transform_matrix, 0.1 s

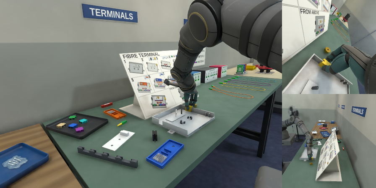R 462 -436 25, 9 -6 -99, -18 -98 4, 9, tips 12 23 104, 17 44 106, 6 45 105. Base. Camera 174 239 292, 63 -73 -27, -76 -65 -5
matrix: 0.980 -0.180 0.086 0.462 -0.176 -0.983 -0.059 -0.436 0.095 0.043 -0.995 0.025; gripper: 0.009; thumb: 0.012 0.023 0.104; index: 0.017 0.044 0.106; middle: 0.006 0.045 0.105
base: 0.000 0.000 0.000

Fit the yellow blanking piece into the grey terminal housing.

matrix: 0.980 -0.182 0.080 0.461 -0.177 -0.983 -0.056 -0.436 0.088 0.041 -0.995 0.018; gripper: 0.000; thumb: 0.015 0.050 0.093; index: 0.016 0.029 0.099; middle: 0.005 0.035 0.100
